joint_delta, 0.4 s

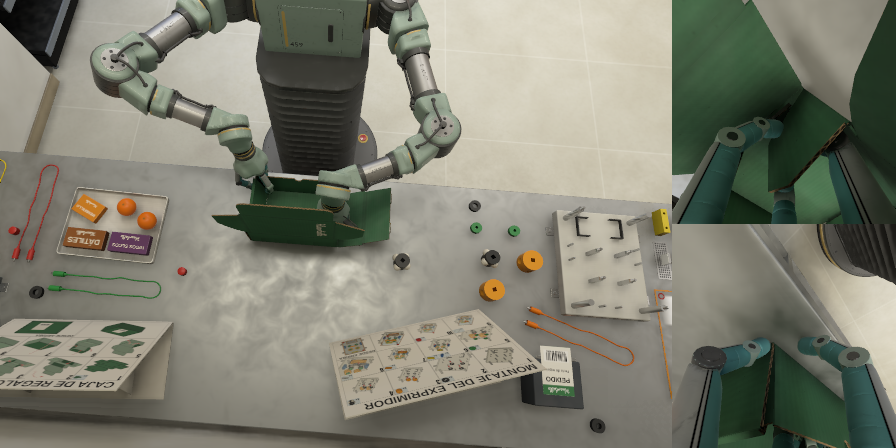R joints 106 36 -119 122 99 -67 -5, 450 -125 24, 17 16 -97, -35 93 9, 36, tips 0 -25 146, 22 12 146, -25 13 147. L joints 87 23 -92 88 109 -99 -93, 571 88 20, 15 -1 -99, 97 -17 15, 0, tips 0 6 146, 9 -4 144, -5 -2 145. Torso joints 330. Base. Camera 912 102 1149, -30 0 -95, -7 100 2

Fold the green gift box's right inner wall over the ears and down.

R519437477460541455526495t500504500i496498500m501501500 L491496498486504501490526t500478485i472515479m526514477 B500500500
